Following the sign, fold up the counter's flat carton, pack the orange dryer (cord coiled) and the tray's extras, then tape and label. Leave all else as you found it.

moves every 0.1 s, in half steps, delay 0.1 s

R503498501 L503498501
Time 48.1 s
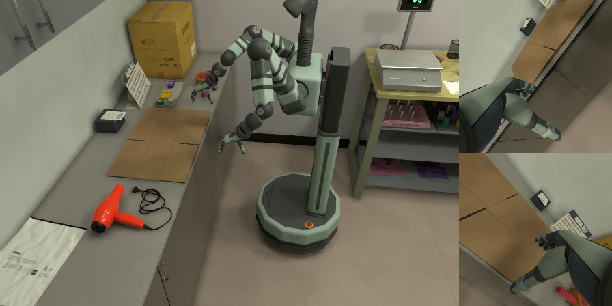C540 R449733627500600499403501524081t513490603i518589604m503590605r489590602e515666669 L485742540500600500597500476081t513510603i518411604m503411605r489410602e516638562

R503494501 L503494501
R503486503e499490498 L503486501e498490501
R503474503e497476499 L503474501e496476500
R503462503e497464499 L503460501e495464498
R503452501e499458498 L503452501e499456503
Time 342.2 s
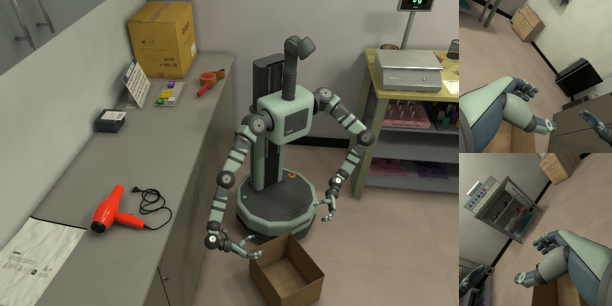C540 R508833482589500545542534416062t513502604i518577605m503576605r489577602e476787542 L589832525412501453456466583062t512498604i518424605m503424605r489423602e654777599

R501540502e500544500 L499540503e500544500
R501534502e490538502 L500534500e502540499
R501526502e486532504 L500528500e504534498
R499518503e494524500 L501520502e502526499
R501512502e502518499 L501514502e500516500
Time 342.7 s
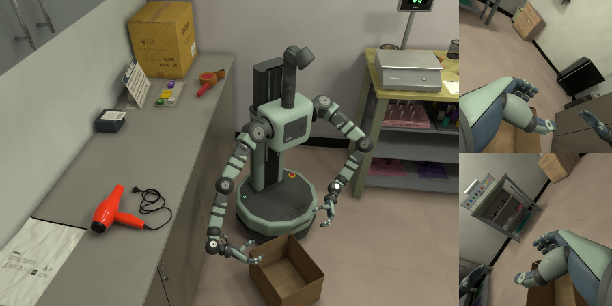C540 R508843482589500545542534416062t513502604i518577605m503576605r489577602e474797543 L589842525412501453456466583062t512498604i518424605m503424605r489423602e654787598

R502506504
R502502504 L501504502
hold
hold
hold
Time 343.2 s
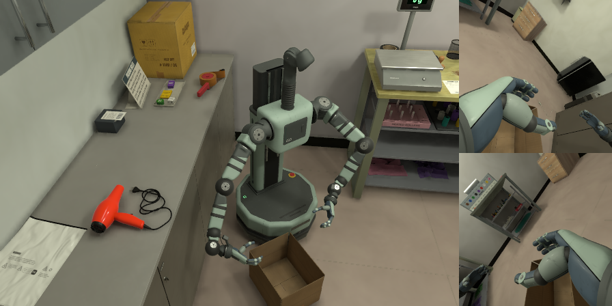C540 R508844483589500545542534416062t513502604i518577605m503576605r489577602e474799543 L589843525412501453456466583062t512498604i518424605m503424605r489423602e654789599

hold
R501502502 L501502502
R501508502e502510499 L501508502e497512499
R501514502e498518501 L501516502e499520498
R501522502e498524501 L499522503e499526498
R501528502e502530499 L500528500e499530498
R501532502e502538499 L501534502e498538501
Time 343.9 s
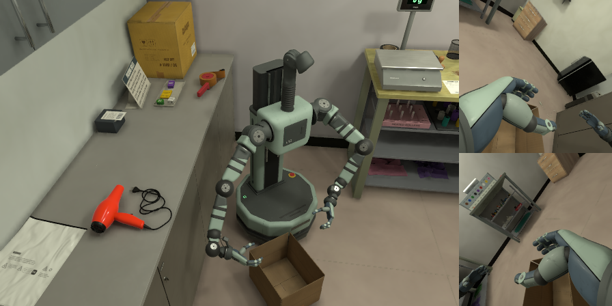C540 R508847483589500545542534416062t513502604i518577605m503576605r489577602e474802543 L589846525412501453456466583062t512498604i518424605m503424605r489423602e654793599

R501538502e502544499 L501542502e498544501
R502546504e506550500 L501546502e497548499
R501552502e514554498 L500552500e496552500
R501554502e518556497 L501554502e494556500
R501546502e510550498 L499548503e496550500
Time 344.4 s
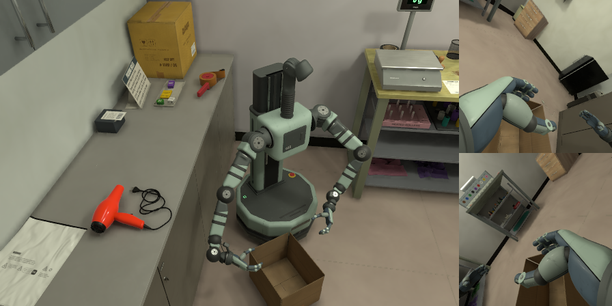C540 R508859483589500545542534416062t513502604i518577605m503576605r489577602e475814543 L589858525412501453455466583062t512498604i518424605m503424605r489423602e654804599

R501542502e506546500 L499544503e497546499
R501542502e502544499 L501542502e497546499
R501542502e502546499 L501544502e497546499
R501542502e500546500 L500542500e499546498
R501542502e500546500 L500542500e500546500
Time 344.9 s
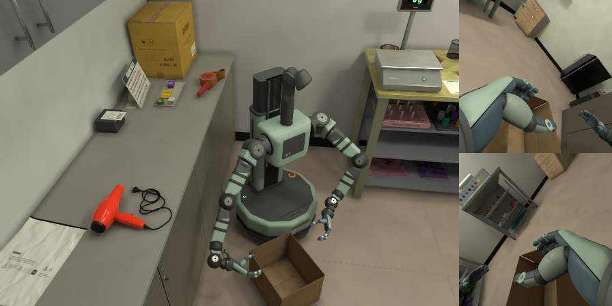C540 R508871483589500545542534416062t513502604i518577605m503576605r489577602e476826542 L589871525412501453456466583062t512498604i518424605m503424605r489423602e654816599

R501542502e502546499 L501544502e498548501
R501540502e500544500 L501544502e498546501
R501542502e504546498 L501544502e497546499
R499542503e502544499 L500542500e499544498
R501544502e504546500 L500544500e497546499
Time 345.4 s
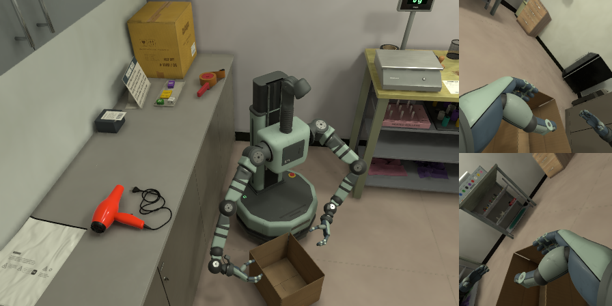C540 R508883483589500545542534416062t513502604i518577605m503576605r489577602e476838542 L589882525412501453456466583062t512498604i518424605m503424605r489423602e654828599

R501540502e502546499 L501542502e498544501
R501538502e500544500 L501540502e500544500
R501542502e502546499 L501542502e498546501
R501542502e502546499 L500542500e497546499
R501540502e500544500 L500542500e499544498
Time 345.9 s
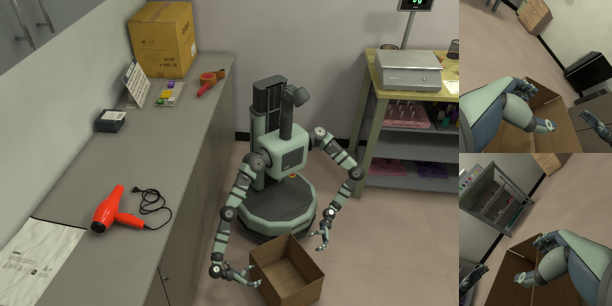C540 R508896483589500545542534416062t513502604i518577605m503576605r489577602e476852542 L589895525412501453455466583062t512498604i518424605m503424605r489423602e654842599

R501542502e502544499 L500542500e497546499
R501542502e504546498 L501544502e498546501
R501540502e500544500 L501542502e500544500
R500540500e500544500 L501542502e500544500
R500544500e504546498 L501544502e497546499
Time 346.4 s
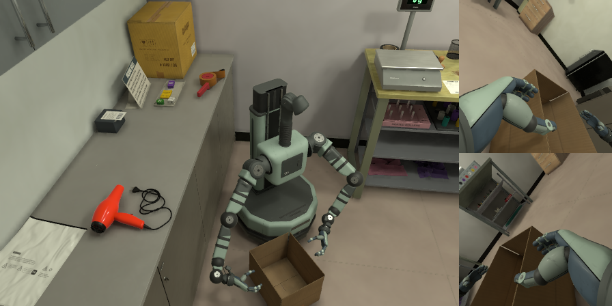C540 R508907483589500545542534416062t513502604i518577605m503576605r489577602e476863542 L589906525412501453456466583062t512498604i518424605m503424605r489423602e654853599

R501544502e506548500 L500546500e497548499
R501540502e500544500 L500540500e500544500
R501540502e498542501 L500540500e500544500
R500540500e500542500 L501540502e500544500
R501542502e504546500 L499544503e497546499
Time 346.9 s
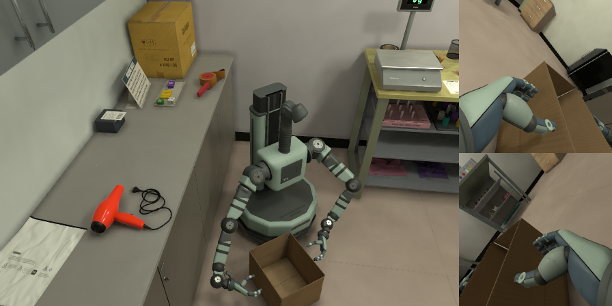C540 R508917483589500545542534416062t513502604i518577605m503576605r489577602e476872542 L589916525412501453455466583062t512498604i518424605m503424605r489423602e654862599

R501540502e503546501 L500542500e497544499
R501540502e500544500 L500542500e497544499
R500540500e500544500 L500540500e500544500
R500540500e500544500 L501542502e500546500
R501542502e500546500 L500544500e498546501
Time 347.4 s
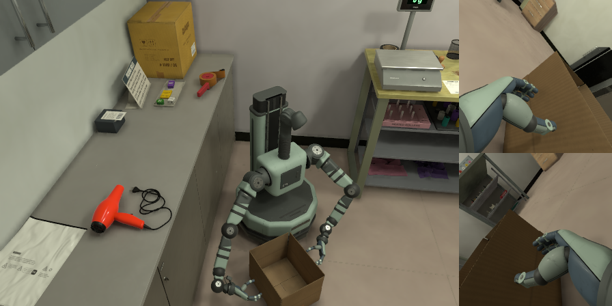C540 R508929483589500545542534416062t513502604i518577605m503576605r489577602e476884542 L589928525412501453456466583062t512498604i518424605m503424605r489423602e654874598

R501542502e500544500 L500544500e498546501
R501540502e500544500 L500540500e500544500
R500536500e494540502 L501536502e502540499
R500530500e486534504 L501530502e504536498
R500522500e490528502 L500524500e502528499
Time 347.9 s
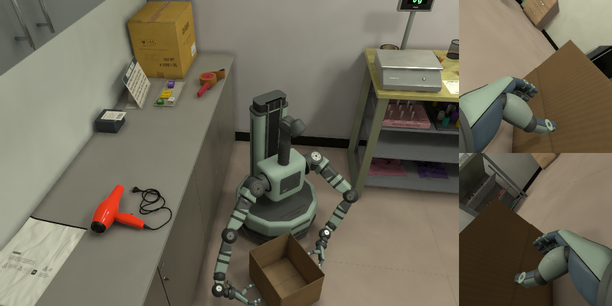C540 R508940483589500545542534416062t513502604i518577605m503576605r489577602e475895543 L589939525412501453456466583062t512498604i518424605m503424605r489423602e654885599

R501516502e498520501 L500516500e500520500
R501508502e503512501 L500508500
hold
L500502500
hold
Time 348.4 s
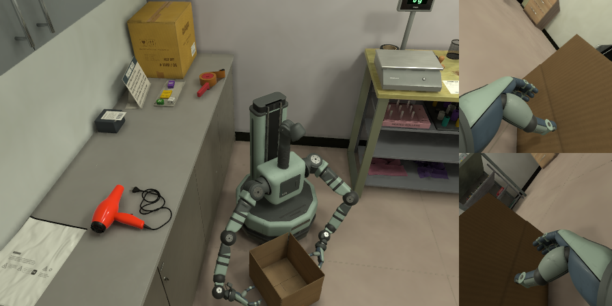C540 R508944483589500545542534416062t513502604i518577605m503576605r489577602e473899543 L589943525412501453456466583062t512498604i518424605m503424605r489423602e654889599

hold
hold
R510518513500502500500 L494518500498502501500
R522538526 L489538500
R531546533500502500500 L481544497499502503500
R532538530498502501500 L477536492
